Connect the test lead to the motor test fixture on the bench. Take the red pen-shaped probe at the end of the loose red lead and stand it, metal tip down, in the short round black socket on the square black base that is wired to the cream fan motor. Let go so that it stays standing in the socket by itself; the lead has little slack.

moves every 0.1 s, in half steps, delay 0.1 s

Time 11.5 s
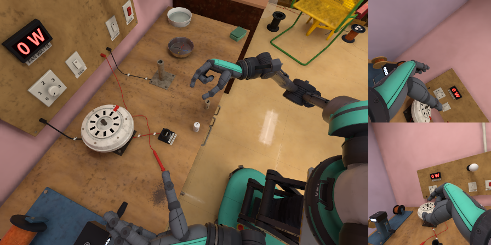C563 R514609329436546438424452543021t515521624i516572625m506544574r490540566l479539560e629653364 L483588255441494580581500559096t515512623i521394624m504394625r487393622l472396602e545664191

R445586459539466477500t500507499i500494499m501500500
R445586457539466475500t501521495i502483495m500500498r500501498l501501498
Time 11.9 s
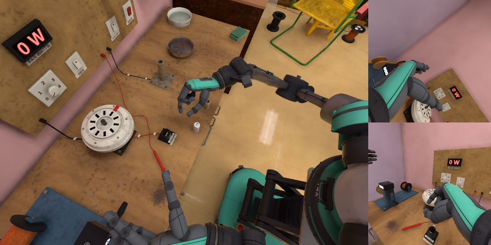C563 R504628321461571441410459511000t516536622i517556622m507544573r490540564l479539558e618648364 L483588255441494580581500559096t515512623i521394624m504394625r487393622l472396602e545664191

R444586455541466476500t499486503m500500502
R446586455541468476500
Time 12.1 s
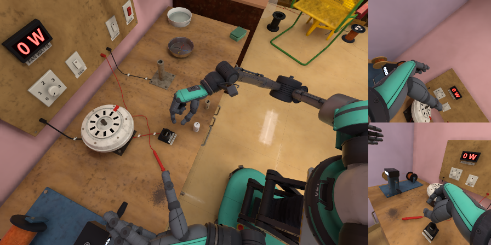C563 R497639316477583450406468490014t515526624i516568625m506544574r490540566l479539559e605644360 L483588255441494580581500559096t515512623i521394624m504394625r487393622l472396602e545664191

R446584455539468477500
R448584454537468477500
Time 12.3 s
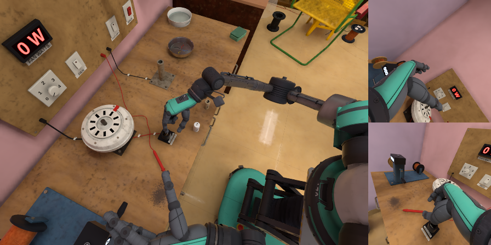C563 R494646313486589457405476479017t515524624i515570625m506544574r490540566l478539560e601643358 L483588255441494580581500559096t515512623i521394624m504394625r487393622l472396602e545664191

R453574459534472480500
R461562465529478484500
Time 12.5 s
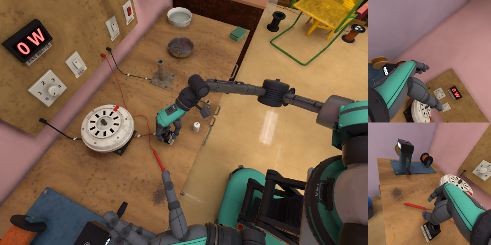C563 R488657308501595470407489464018t515524624i515570625m506544574r490540566l478539560e588638349 L483588255441494580581500559096t515512623i521394624m504394625r487393622l472396602e545664191

R473544476522484488500 L502498499
R483528484514490492500
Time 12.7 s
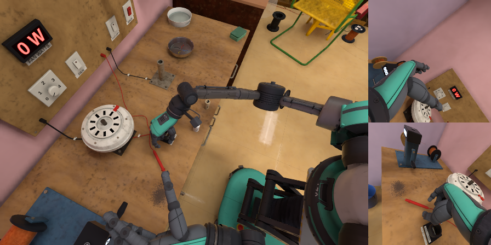C563 R485661306506597476409495458018t515523624i515570625m506544574r490540566l478539560e585637346 L483588255441494580581500559096t515512623i521394624m504394625r487393622l472396602e545664191

R492514492508494498500
hold
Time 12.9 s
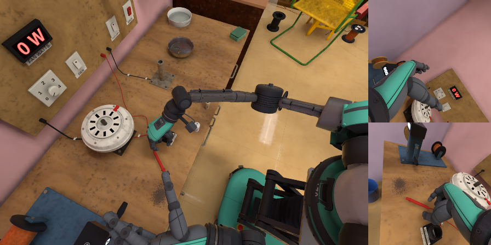C563 R484664305509598480411500455018t515523624i515570625m506544574r490540566l478539560e581635342 L483588255441494580581500559096t515512623i521394624m504394625r487393622l472396602e545664191

hold
R500500500
R495508497502500499500
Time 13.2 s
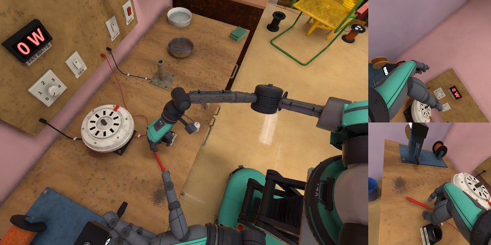C563 R484664304509598481411499455018t515523624i515570625m506544574r490540566l478539560e581635342 L483588255441494580581500559096t515512623i521394624m504394625r487393622l472396602e545664191

R488520495502498499500
R481538491500496500500
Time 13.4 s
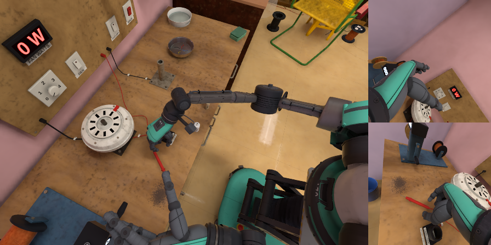C563 R484665304509598481411500455018t515523624i515570625m506544574r490540566l478539560e580635341 L483587255441494580581500559096t515512623i521394624m504394625r487393622l472396602e545664191

R474554489500494500500
R472564487500494500500
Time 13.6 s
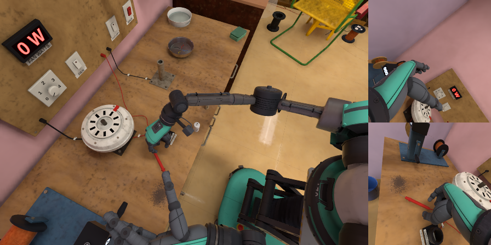C563 R482668304510598482412500453018t515523624i515570625m506544574r490540566l478539560e579635339 L483588255441494580581500559096t515512623i521394624m504394625r487393622l472396602e545664191

R472562487500494500500
R478554489
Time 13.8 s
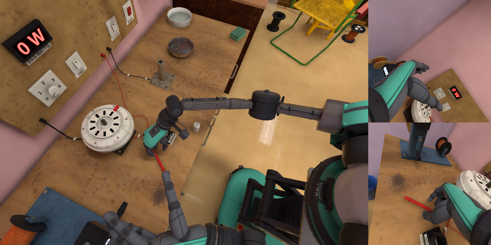C563 R479675302510598482413500451018t515523624i515570625m506544574r490540566l478539560e577635334 L483588255441494580581500559096t515512623i521394624m504394625r487393622l472396602e545664191

R483542492
R491530498
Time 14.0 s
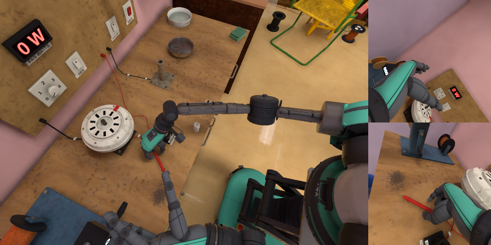C563 R476682301511598482414501450018t515523624i515570625m506544574r490540566l478539560e574634327 L483588255441494580581500559096t515512623i521394624m504394625r487393622l472396602e545664191

R496518499502500501500
R498508501
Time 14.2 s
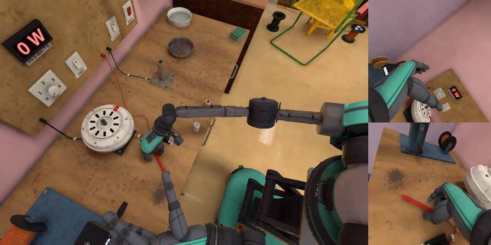C563 R475684301511598482414500450018t515523624i515570625m506544574r490540566l478539560e573634326 L483588255441494580581500559096t515512623i521394624m504394625r487393622l472396602e545664191

hold
hold
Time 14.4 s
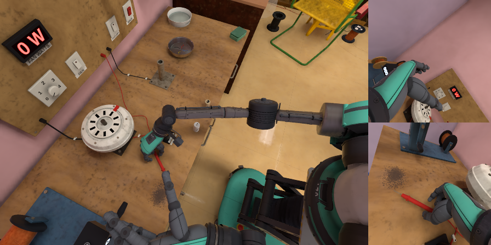C563 R475686301511598483414501450018t515523624i515570625m506544574r490540566l478539560e573634326 L483588255441494580581500559096t515512623i521394624m504394625r487393622l472396602e545664191

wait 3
R502502499498500501500
R502506499
